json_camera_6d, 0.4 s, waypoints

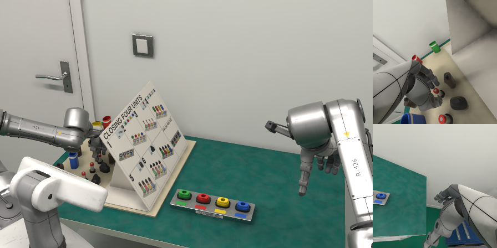R 306 131 1050, 0 87 50, 68 -37 64, 104, tips 9 -10 133, 25 112 135, 7 113 135, -11 113 131. L -326 114 1617, 0 87 50, -19 49 -85, 28, tips 15 -28 134, 25 -71 135, 7 -73 135, -11 -44 72. Base. Camera 959, 0 -86 -50
{"right": {"position": [0.306, 0.131, 1.050], "rotation": [-0.735, -0.340, 0.587, 0.679, -0.367, 0.636], "gripper": 0.104, "thumb": [0.009, -0.010, 0.133], "index": [0.025, 0.112, 0.135], "middle": [0.007, 0.113, 0.135], "ring": [-0.011, 0.113, 0.131]}, "left": {"position": [-0.326, 0.114, 1.617], "rotation": [0.982, 0.091, -0.166, -0.189, 0.492, -0.850], "gripper": 0.028, "thumb": [0.015, -0.028, 0.134], "index": [0.025, -0.071, 0.135], "middle": [0.007, -0.073, 0.135], "ring": [-0.011, -0.044, 0.072]}, "base": [0.000, 0.000, 0.000]}

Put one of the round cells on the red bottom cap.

{"right": {"position": [0.306, 0.131, 1.050], "rotation": [-0.735, -0.340, 0.587, 0.679, -0.367, 0.636], "gripper": 0.104, "thumb": [0.009, -0.010, 0.133], "index": [0.025, 0.112, 0.135], "middle": [0.007, 0.113, 0.135], "ring": [-0.011, 0.113, 0.131]}, "left": {"position": [-0.326, 0.115, 1.619], "rotation": [0.982, 0.097, -0.163, -0.189, 0.496, -0.847], "gripper": 0.013, "thumb": [0.016, -0.034, 0.134], "index": [0.025, -0.061, 0.136], "middle": [0.007, -0.064, 0.135], "ring": [-0.011, -0.044, 0.072]}, "base": [0.000, 0.000, 0.000]}
